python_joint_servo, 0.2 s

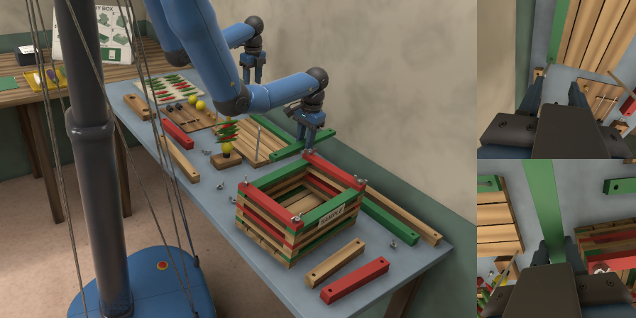R joints -18 21 74 0 -94 -3, 538 -69 147, 0 0 -100, 36 -93 0, 29. L joints 17 12 94 0 -102 -89, 507 342 193, 7 2 -100, -95 -30 -7, 46. Torso joints 845. Base. Camera -110 -1096 843, 31 78 -55, 94 -34 7
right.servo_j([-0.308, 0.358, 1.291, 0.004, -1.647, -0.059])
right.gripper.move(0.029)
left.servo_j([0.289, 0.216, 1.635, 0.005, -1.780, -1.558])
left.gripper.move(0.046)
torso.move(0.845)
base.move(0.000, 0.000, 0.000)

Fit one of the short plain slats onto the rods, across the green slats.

right.servo_j([-0.346, 0.350, 1.450, 0.004, -1.799, -0.117])
right.gripper.move(0.000)
left.servo_j([0.403, 0.247, 1.528, 0.013, -1.669, -1.654])
